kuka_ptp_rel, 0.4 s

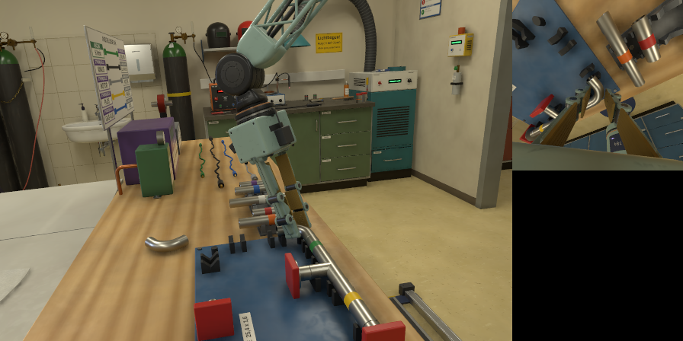R joints 23 43 94 7 63 16, 708 -242 59, -26 23 -94, -69 -73 1, 38. Torso joints 59. Base. Camera 879 448 394, -13 -95 -29, -99 15 -6

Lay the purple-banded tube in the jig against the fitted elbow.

PTP_REL {A1 2.14, A2 -4.56, A3 2.50, A4 0.57, A5 -6.48, A6 -5.26}
